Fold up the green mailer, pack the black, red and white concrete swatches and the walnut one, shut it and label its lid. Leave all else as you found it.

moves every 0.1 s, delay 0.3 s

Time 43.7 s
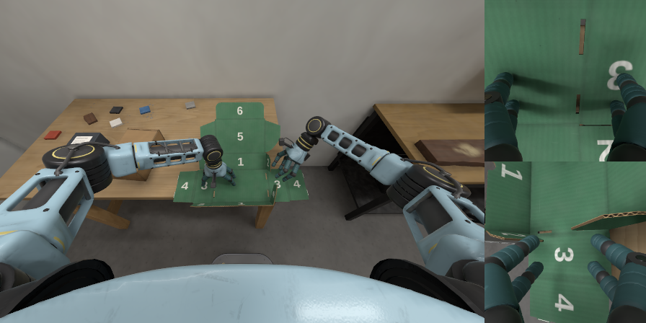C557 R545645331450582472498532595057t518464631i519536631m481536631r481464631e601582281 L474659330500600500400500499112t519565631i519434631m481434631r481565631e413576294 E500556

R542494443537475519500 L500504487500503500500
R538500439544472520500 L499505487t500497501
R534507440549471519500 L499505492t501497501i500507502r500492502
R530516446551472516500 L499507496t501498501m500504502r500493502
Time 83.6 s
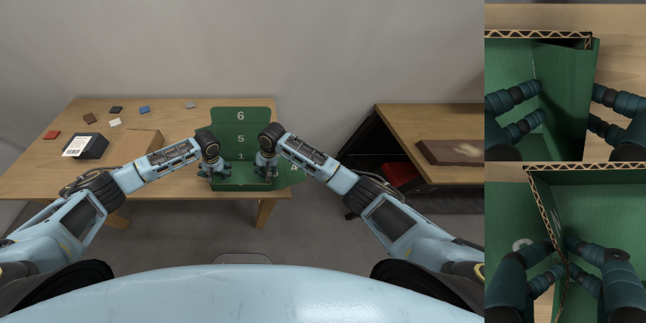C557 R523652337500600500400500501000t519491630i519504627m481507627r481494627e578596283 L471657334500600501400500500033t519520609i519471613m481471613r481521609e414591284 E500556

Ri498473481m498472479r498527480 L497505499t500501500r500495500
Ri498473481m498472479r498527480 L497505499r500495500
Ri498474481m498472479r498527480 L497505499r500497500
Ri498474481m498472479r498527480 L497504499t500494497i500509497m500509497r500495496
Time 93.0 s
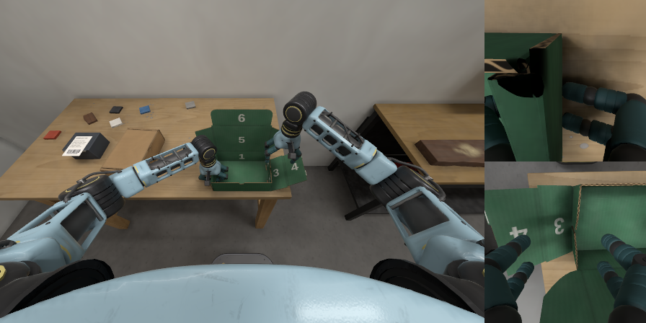C557 R542625337491600500400491501067t519460626i519543628m481543628r481458628e596586282 L468663335501600501400501500008t519504607i519480607m481480608r481503607e414593283 E500556

R546516495500500508500t500503496i500495494m500495494r500504494
R546516495500500508500i500496494m500496494r500504494
R546517495500500507500i500495494m500495494r500506494
R545520495500500507500t500501499i500499499m500499499r500502499
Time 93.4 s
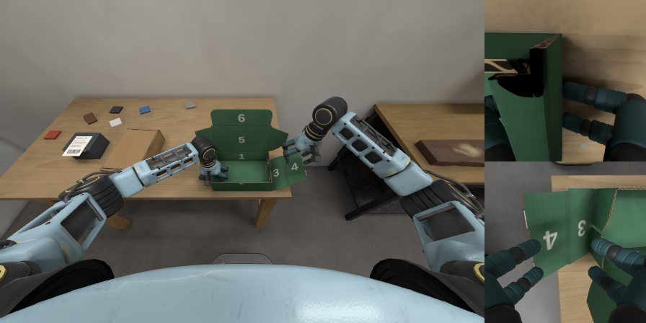C557 R556630336482598500402482501053t519466618i519535620m481535620r481466619e607585272 L468663335501600501400501500008t519504607i519480607m481480608r481503607e413593283 E500556

R543523496500500507500t500503499i500496499m500496499r500505498
R542526497500500508500t500499500i500498498m500498498r500501499
R536529499500500510500t500499500
R523534499500500514500t500499500
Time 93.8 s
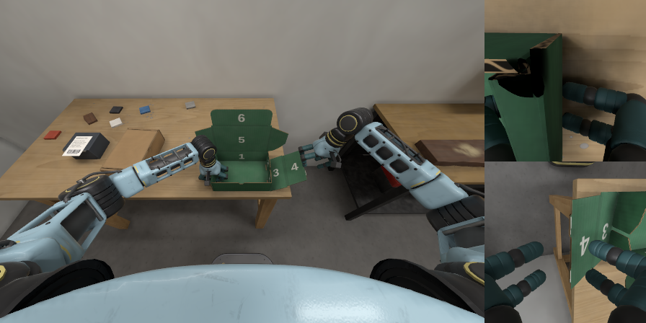C557 R571636334473596500404473501042t519472613i519530615m481530615r481471614e613583263 L468663335501600501400501500008t519504607i519480607m481480608r481503607e413593283 E500556

R509537500501501519500
R494538500501501523500
R485534500501501523500
R478525500500500520500
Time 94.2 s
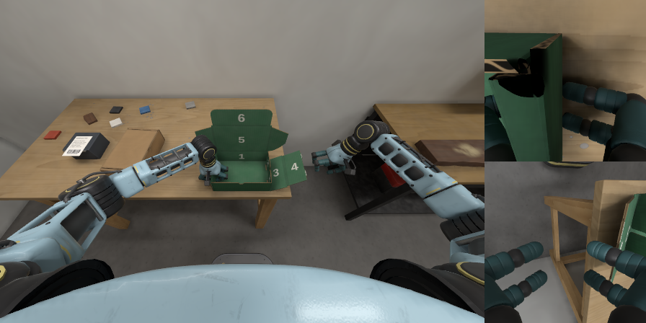C557 R580645334462592499408462501041t519471613i519529613m481528613r481472613e614585260 L468663335501600501400501500008t519504607i519480607m481480608r481503607e413593283 E500556

R474517500500500516500
R472511500500500514500
R475508500501500511500
R484505500
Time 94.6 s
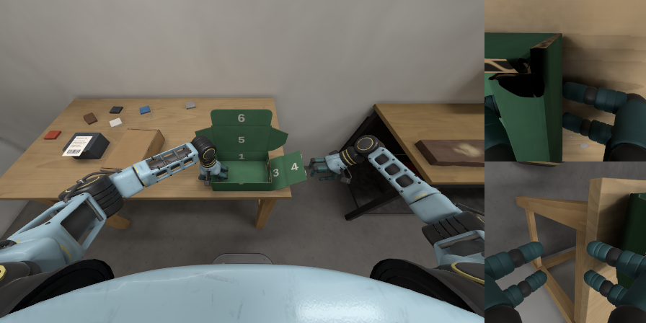C557 R573655334438579500421438501041t519471613i519529613m481528613r481472613e609592261 L468663335501600501400501500008t519504607i519480607m481480608r481503607e413593283 E500556

hold
R498501500500500501500
hold
hold
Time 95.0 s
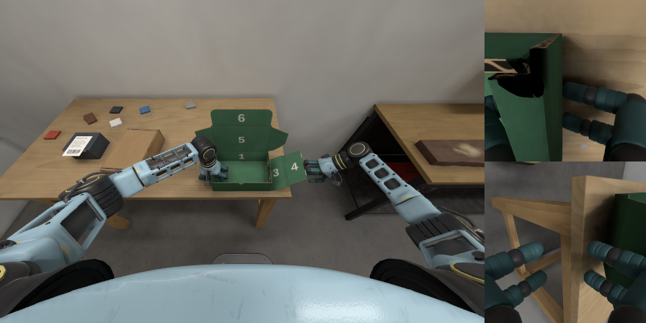C557 R567657334431572500428431500041t519471613i519529613m481528613r481472613e606595261 L468663335501600501400501500008t519504607i519480607m481480608r481503607e413593283 E500556

R491489500500500499500
R481477500500500498500
R472469500500500495500
R468468500500500493500
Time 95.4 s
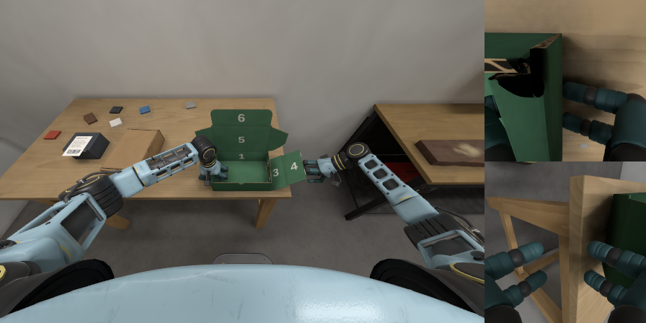C557 R567657334431572500428431500041t519471613i519529613m481528613r481472613e606595261 L468663335501600501400501500008t519504607i519480607m481480608r481503607e413593283 E500556

R465471500500500492500i500500499
R463474500500500491500
R460477500500500491500
R459481500500500490500
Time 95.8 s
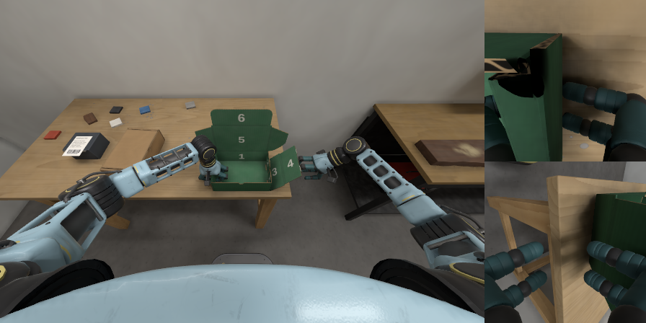C557 R558648334435576500424435501041t519471613i519529613m481528613r481472613e608593260 L468663335501600501400501500008t519504607i519480607m481480608r481503607e413593283 E500556

R458488500499500489500 Lr500499500
R458495500500500487500
R463498501500501487500
R467501500500501490500
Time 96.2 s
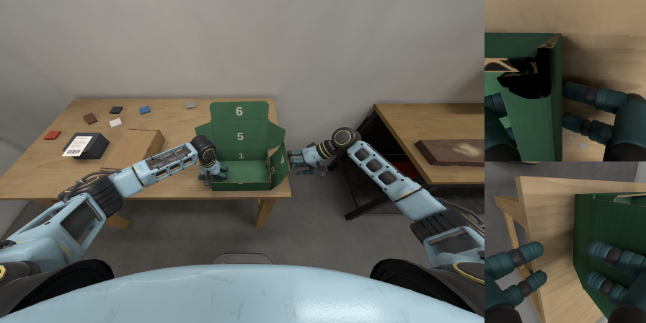C557 R546640334443582500418443500040t519471613i519528612m481528613r481472613e605593265 L467663335502600501400502500008t519504607i519480607m481480608r481503607e412593283 E500556

R470505500500500491500i500501501
R470509500500500492500
R471515500500500491500
R473521500500500489500i500505503m500505502
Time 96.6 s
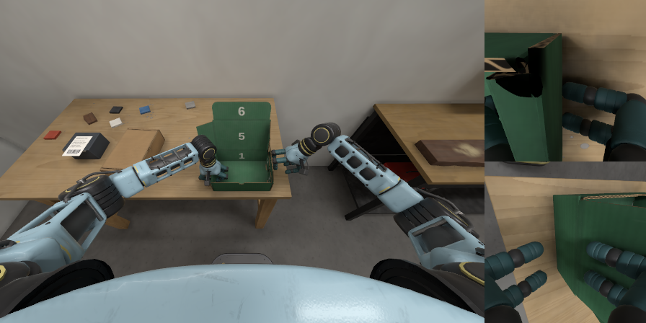C557 R533640334454589500411454501040t519471613i519527612m481527612r481472613e600594270 L468663335501600501400501500008t519504607i519480607m481480608r481503607e413593283 E500556

R480526500499500482500
R489529500499500475500i500506503m500506503
R497530500500500470500m500504502
R502528500500500470500i500502500
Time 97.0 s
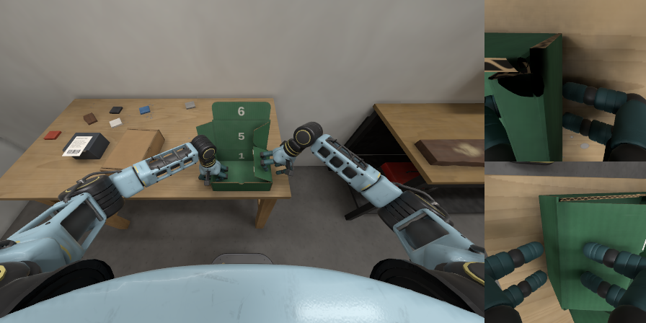C557 R525646334465594500406465501040t519471613i519527612m481527612r481472613e593596275 L468663335501600501400501500008t519504607i519480607m481480608r481503607e414593283 E500556

R504520500500500478500i500499499m500503501
hold
hold
hold
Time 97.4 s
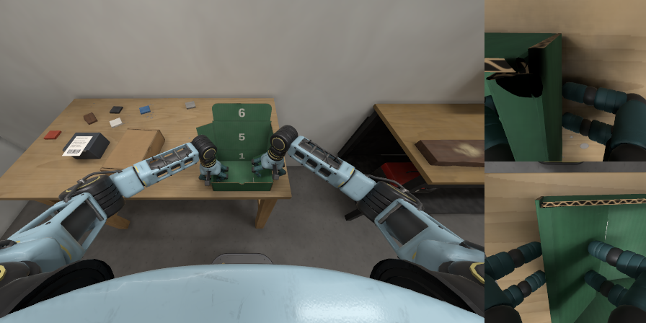C557 R525654334493600499400493501042t519471613i519530614m481529613r481472613e583596282 L468663335501600501400501500008t519504607i519480607m481480608r481503607e414593283 E500556

R501501499m500502500
hold
R501502499t500503497m500501500r500502497
R502503500m500501500
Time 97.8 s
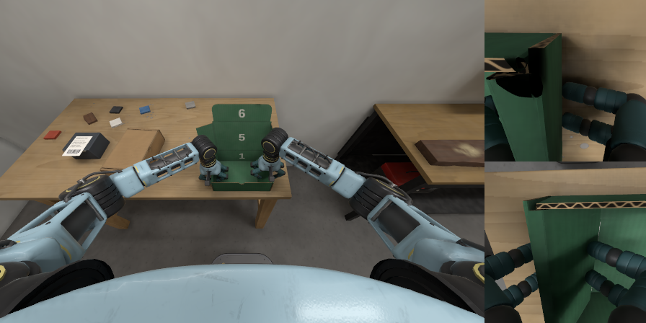C557 R526655334500600499400500501041t519471613i519529613m481530614r481472613e582596283 L468663335501600501400501500008t519504607i519480607m481480608r481503607e414593283 E500556

R503504500m500500501r500502497
R504505500t500504499m500500501r500503498
R504505500t500504499m500500501r500503498
R504505500m500500499r500504499
R504505500t500506499m500500499r500504499
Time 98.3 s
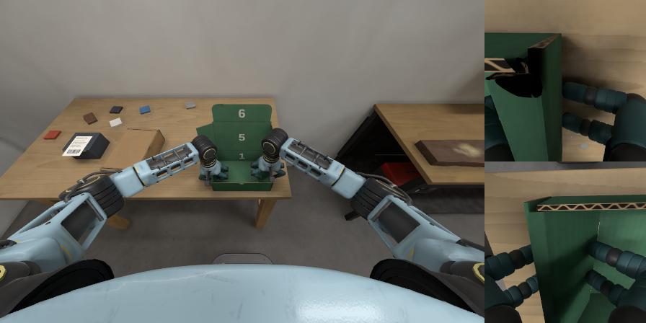C557 R527656334500600499400500501038t519474610i519529613m481530614r481474610e582596282 L468663335501600501400501500008t519504607i519480607m481480608r481503607e414593283 E500556

R504505500t500505500r500505500
R504505500t500505500r500505500
R504505500t500499500r500505500
R504505500t500499500m500501501r500505500
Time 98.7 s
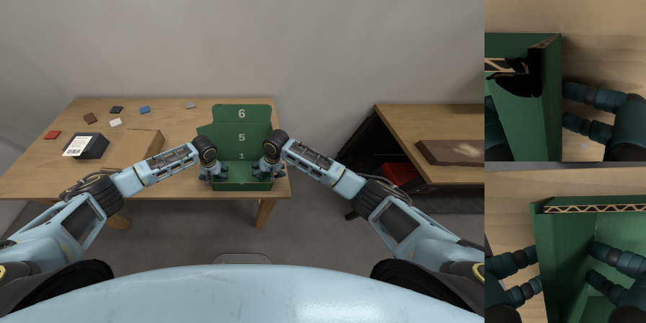C557 R528657334500600499400500501032t519480609i519529613m481529613r481478609e583597282 L468663335501600501400501500008t519504607i519480607m481480608r481503607e414593283 E500556

R504505500r500505500
R504505500r500505500
R504505500r500505500
R504505500r500505500
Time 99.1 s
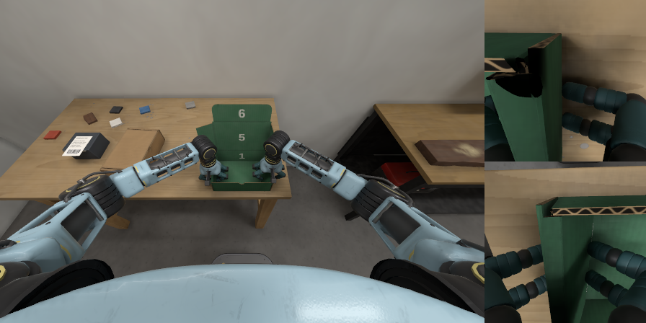C557 R529659334500600499400500501031t519481609i519529613m481529614r481484609e583597281 L468663335501600501400501500008t519504607i519480607m481480608r481503607e414593283 E500556

R504504500r500505500
R504504500i500499500m500499500r500500499
Rt500505497i500490496m500490496r500506495
Rt500509494i500482492m500481492r500511491
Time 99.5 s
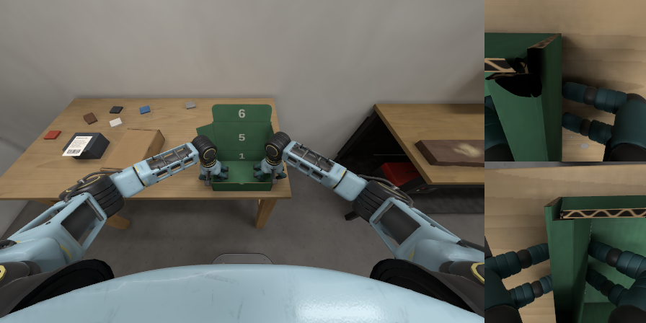C557 R529660334500600499400500501031t519481609i519529613m481530614r481489609e584597281 L468663335501600501400501500008t519504607i519480607m481480608r481503607e414593283 E500556

Rt500511492i500478487m500477487r500515487
Rt500507495i500479489m500479489r500514488
Rt500504496i500484491m500483491
Rt500502497i500491495m500491495r500510493
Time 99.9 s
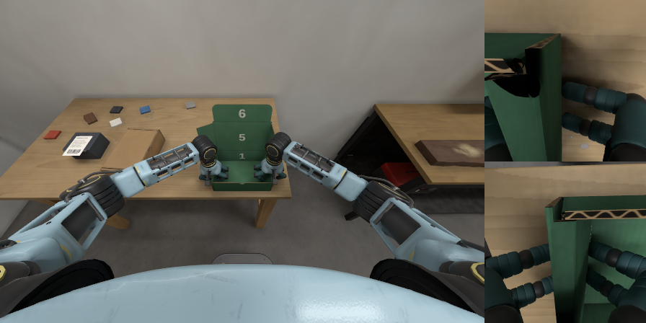C557 R530660334499600499400499502022t519487606i519526611m481527613r481490608e584597281 L469664335501600501400501500008t519504607i519480607m481480608r481503607e414593283 E500556

Rt500509496i500492492m500491491r500516492
Rt500510495i500490491m500490490r500517491
R501499499t500508496m500489489r500517489
R501499499t500505497i500488489
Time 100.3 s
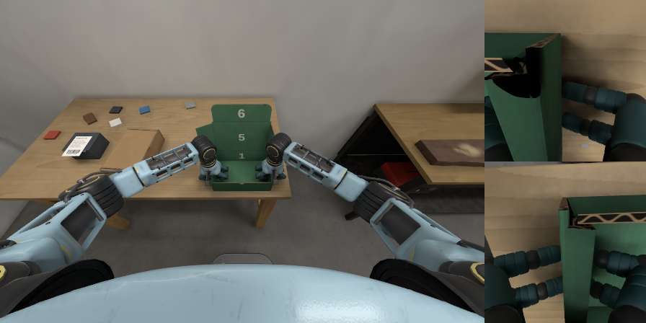C557 R530661334500600499400500502007t519491605i519514607m481515608r481495604e584597280 L468663335501600501400501500008t519504607i519480607m481480608r481503607e413593283 E500556

Rm500487488
hold
Rt500504497
hold
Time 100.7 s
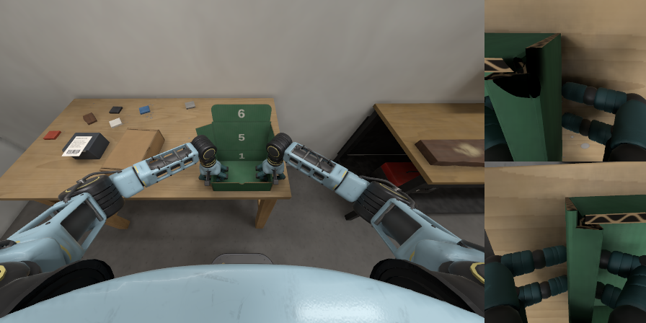C557 R531661334500600500400500502004t519496604i519516607m481517608r481498605e584597280 L468663335501600501400501500008t519504607i519480607m481480608r481503607e413593283 E500556

hold
R499501498501498500500t500503498i500490491m500489490r500514490
R499502498501497500500t500501500i500494495m500493494r500510494
R499504498t500499501i500496496m500496496r500508495
R498505498t500498502i500498498m500498497r500507497
R498508498t500497502i500499499m500499498r500506498
R498509498i500499500m500500499r500505499
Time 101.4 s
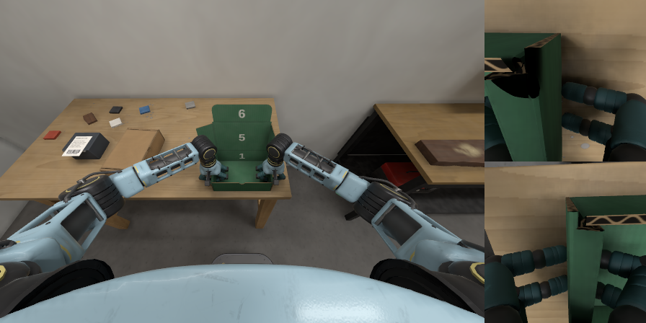C557 R531661334500600500400500501005t519496605i519517607m481517608r481498605e584597280 L468663335501600501400501500008t519504607i519480607m481480608r481503607e413593283 E500556

R498511498i500500501r500503501
R498511498i500500501m500501500r500502502
R498509499t500499501i500501501
Ri500501500
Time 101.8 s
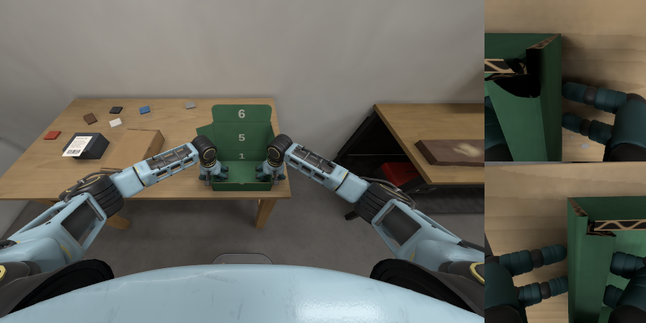C557 R531663334499600501400499501009t519493607i519518607m481519607r481498605e584598280 L468664335501600501400501500008t519504607i519480607m481480608r481503607e413593283 E500556

Rr500502501
R499500500500500500500 L499500500500500500500
hold
hold
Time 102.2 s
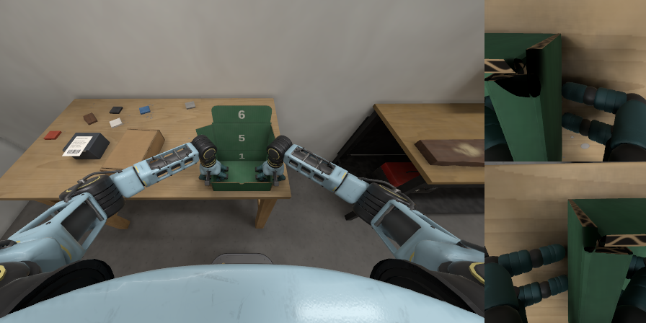C557 R531664334499600501400499501011t519492607i519520607m481520607r481497606e584598280 L468664335501600501400501500008t519504607i519480607m481480608r481503607e413593284 E500556

R499501500 L500501500
hold
L500501499
R499503499500500499500 L500504498
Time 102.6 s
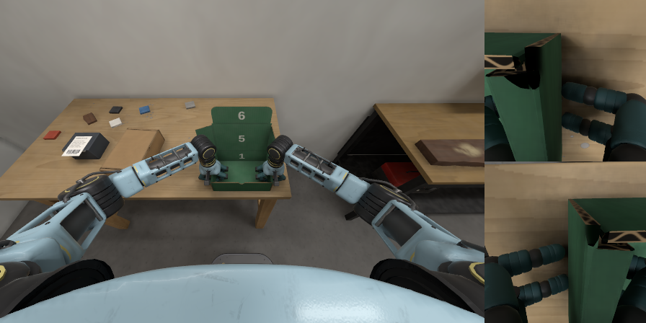C557 R531663334498600500400498501012t519492608i519520607m481520607r481497607e584598279 L468663335501600501400501500008t519504607i519480607m481480608r481503607e413593283 E500556

R498506499500500498500m500501500 L500506496499500502500
R498507499 L500507496
hold
hold
R498506499499499498500
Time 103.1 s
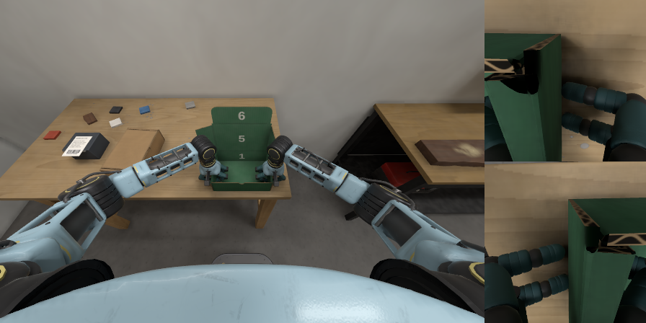C557 R531664334499600501400499501012t519492608i519520607m481521607r481498607e584598279 L468664335501600500400501500008t519504607i519480607m481480608r481503607e413593283 E500556

hold
Li500501500
R498506499500500498500
hold
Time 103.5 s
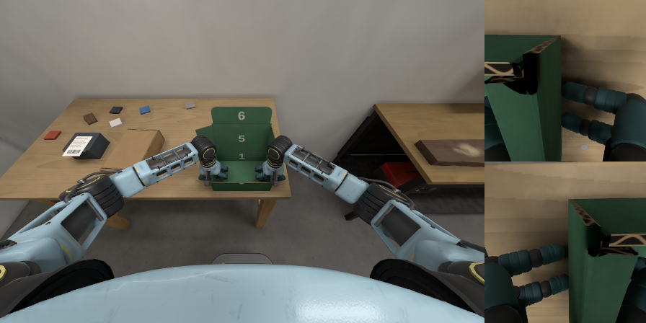C557 R531664334499600500400499501012t519492608i519520607m481521607r481498607e584598280 L468664335501600500400501500008t519504607i519480608m481480608r481503607e413593283 E500556

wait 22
R498502499 L500502498
R498499499t500497501i500501501m500500501r500498501 L500499498t500503501i500500501m500501500r500503501
R498495499t500490502i500503502m500503502r500488503 L500495498t500512503i500497502m500497502r500512503
R498490499t500484503i500506503m500505503r500482503 L500490498t500520503i500495502m500495502r500519503
R499481499t500485502r500479502 L500480498i500495502m500494502r500520502
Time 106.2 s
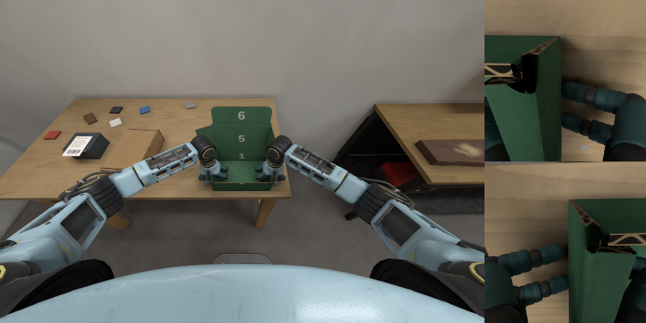C557 R531663334499600500400499501012t519492608i519520607m481521608r481497607e584598279 L468663335501600500400501500009t519504608i519479608m481480608r481503607e413593283 E500556

R500470497r500485501 L500469497t500512500
R501455495 L501455495t500506500
R501443493 L501444492t500503500
R501436491 L500436491
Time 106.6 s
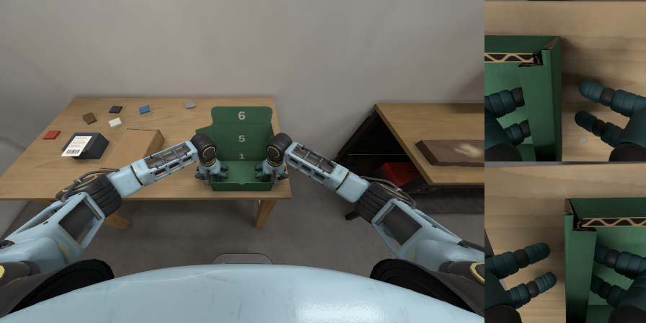C557 R531656333500600500400500501035t519475611i519526610m481526610r481476610e585596279 L468656333500600500400500500034t519525610i519474610m481474610r481524610e412591282 E500556

R500436491 L499436491
R501454493 L499453493
R500474495
hold
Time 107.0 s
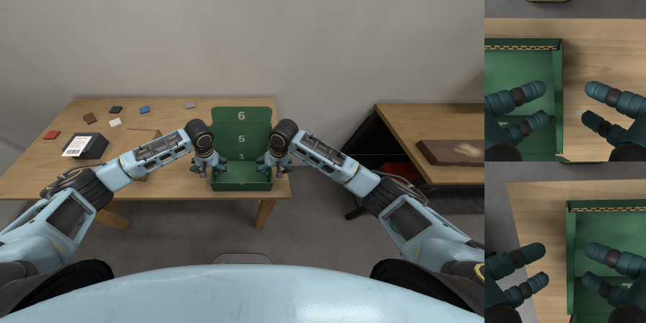C557 R531639331500600501400500501036t519474611i519526610m481526610r481474611e589592281 L468639331500600501400500500036t519526610i519474610m481474610r481526610e408586284 E500556

R500498499
L500499499
hold
hold
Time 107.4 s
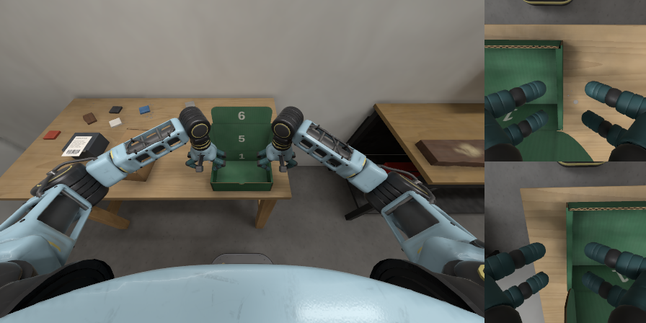C557 R531632330501600500400501501036t519474611i519526610m481526610r481474611e589590283 L468632331500600500400500500036t519526610i519474610m481474610r481526610e407584285 E500556

hold
R500499498 L500499497
hold
hold
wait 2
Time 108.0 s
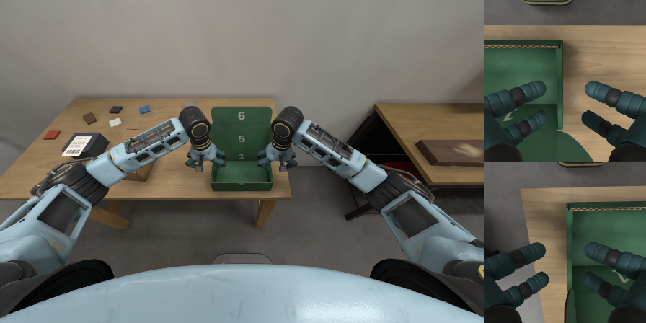C557 R531632330501600500400501501036t519474611i519526610m481526610r481474611e589590283 L468632330500600500400500500036t519526610i519474610m481474610r481526610e407584285 E500556

Lt500501502i500498502m500498502r500502502
Lt500509511i500490511m500491511r500510511
Lt500522518i500476519m500477519r500524519
Lt500530517i500469518m500469518r500531518
Lt500529510i500474512m500473512r500526512
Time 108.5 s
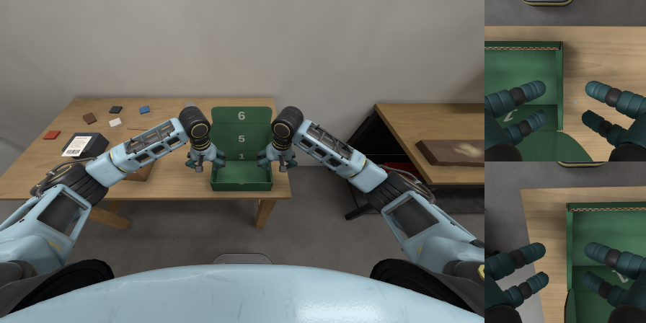C557 R531632330501600500400501501036t519474611i519526610m481526610r481474611e589590283 L468632330500600500400500500047t519532618i519469617m481469616r481531616e407584285 E500556

Li500480503m500479503r500520503
Lt500509500i500489500m500489500r500511500
hold
Lm500498500
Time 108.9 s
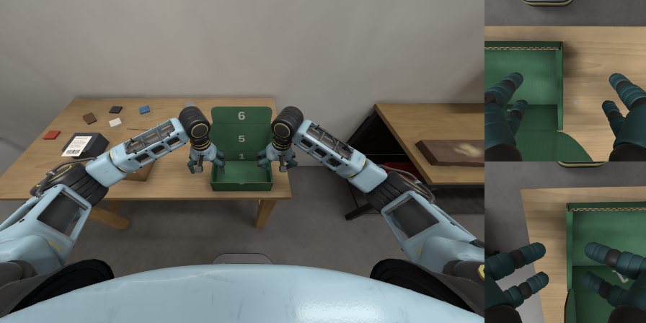C557 R531632330501600500400501501036t519474611i519526610m481526610r481474611e589590283 L468632330500600500400500500107t519563631i519440632m481439632r481560632e407584285 E500556

Rt500499502i500502502m500502502r500498502
Rt500491511i500509511m500510511r500491511
Rt500478518i500524519m500524519r500476519
Rt500469517i500531518m500531518r500469518
Rt500471510i500527512m500526512r500473512
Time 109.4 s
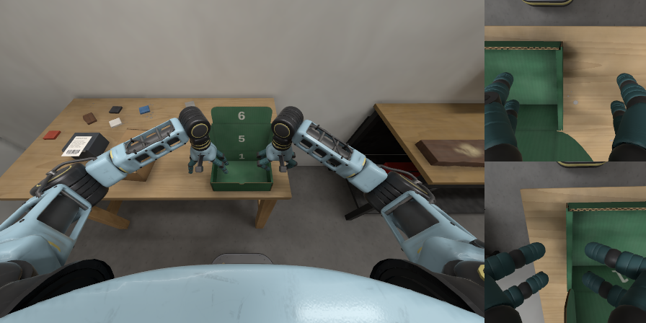C557 R531632330501600500400501501046t519468618i519531616m481531617r481469617e589590283 L468632330500600500400500500112t519566631i519434631m481434631r481566631e407584285 E500556

Ri500520503m500520503r500480503
Rt500492500i500511500m500511500r500489500
hold
hold
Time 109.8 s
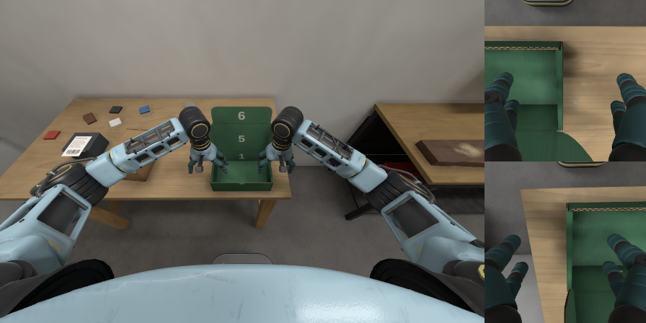C557 R531632330501600500400501501110t519436631i519562631m481562631r481437632e589590283 L468632330500600500400500500112t519566631i519434631m481434631r481566631e407584285 E500556

R518500482500496500500t500510500i500489500m500489500r500511500 L482500493t500489500i500512500m500511500r500488500
R536499466500492500500t500504501i500493502m500493502r500507502 L464499487t500496501i500507502m500507502r500493502
R551499453500490500500t500513503i500479504m500479504r500521504 L449498482501499500500t500487503i500521504m500521504r500479504
R555498448500489500500t500503499i500496499m500496499r500503499 L445497479500498500500t500496500i500504500m500503500r500496500
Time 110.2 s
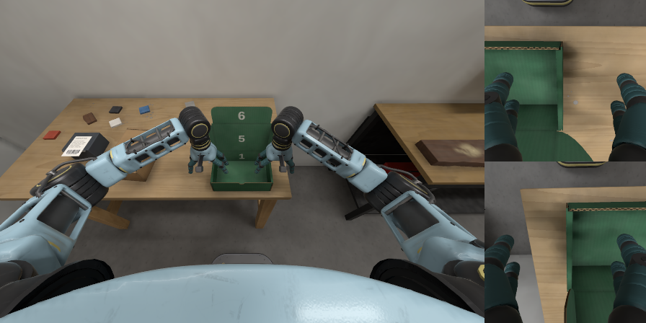C557 R532632329501600500400501500111t519437631i519564631m481564631r481436631e590590282 L467632330500600500400500500111t519564631i519436631m481436631r481564631e406584284 E500556

R557499447500488500500t500501498i500500498m500500498r500500498 L444497479500498500500t500499498i500500498m500500498r500499498
R557499448499488500500t500499498i500503497m500503497r500496497 L446498481500498500500t500501498i500497497m500496497r500503497
R557500449499488499500t500505501i500493501m500493501r500506501 L462499486t500499499m500500498
R558499451499489499500t500517502i500475501m500476501r500524501 L479499492t500489501i500515501m500514501r500485501
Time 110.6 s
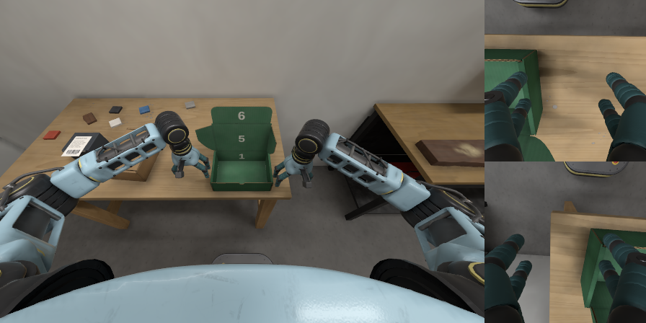C557 R549632314500600501401500488092t519445632i519553632m481553632r481447632e609586267 L450632324500600501400500498092t519555632i519447633m481446633r481553632e392580274 E500556

R563499459499488499500t500504501i500494501m500494501r500506501 Lt500499500i500501500m500501500r500499500
R568499468499488500500t500496498i500507498m500507498r500494498 Li500498500r500502500
R570498472499488500500t500491498i500514498m500514498r500487498
R569498470499489500500e498412459
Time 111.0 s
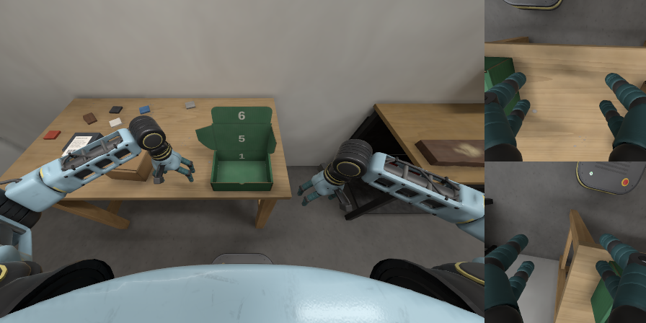C557 R568632298500600501403501475069t519455633i519540633m481540633r481459633e625566248 L440631321500600501400500497081t519550632i519452632m481451632r481547632e385577267 E500556

R566497464500490499500
R563497458500491499500
R559497451500491499500
R554498447500491500500
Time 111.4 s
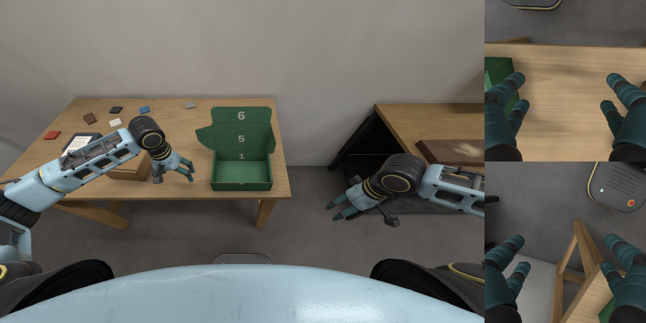C557 R593632287500600500408500461091t519446631i519553631m481554631r481446631e626537234 L440631321500600501400500497091t519554631i519447631m481446631r481553631e385577267 E500556

R548498441500491500500
R542498437500490499500
R536498434500489499500
R533498433499488499500
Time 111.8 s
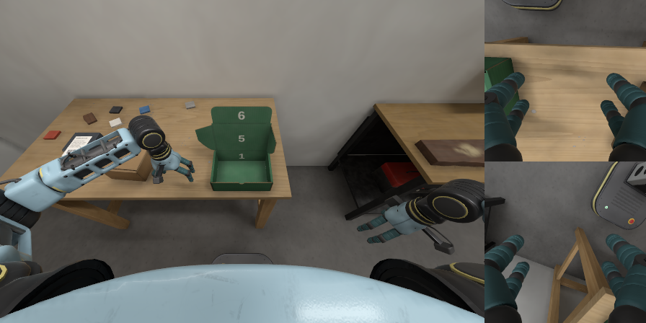C557 R609632272500600501412500453091t519446631i519554631m481554631r481446631e618518223 L440631321500600501400500497091t519554631i519446631m481446631r481553631e385577267 E500556

R538498437499488499500
R543499444499489499500
R534499462500492500500
R519500479
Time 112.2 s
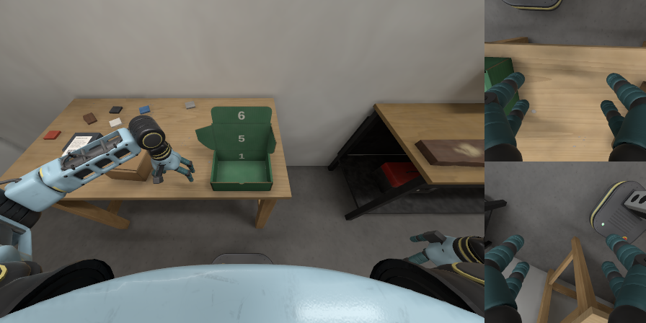C557 R623631248500600501419501441091t519446631i519554631m481554631r481446631e609510214 L440631321500600501400500497091t519554631i519446631m481446631r481553631e386577267 E500556

R506500492499498500500
hold
hold
hold
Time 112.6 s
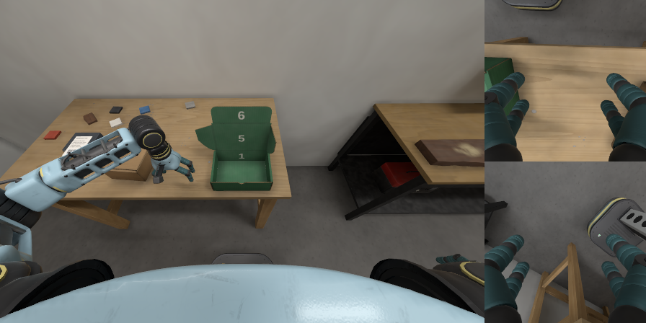C557 R629631241500600501423501437091t519446631i519554631m481554631r481446631e607511208 L440631321500600501400500497091t519554631i519446631m481446631r481553631e385577268 E500556

hold
hold
B501503500
B504508500
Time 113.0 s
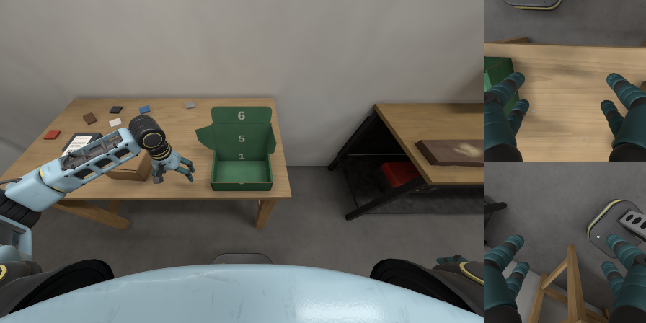C557 R630631241500600500423501437091t519446631i519554631m481554631r481446631e607511208 L440631321500600501400500497091t519554631i519446631m481446631r481553631e385577267 E500556

B507513500
B510519500
B513525500
B516530500
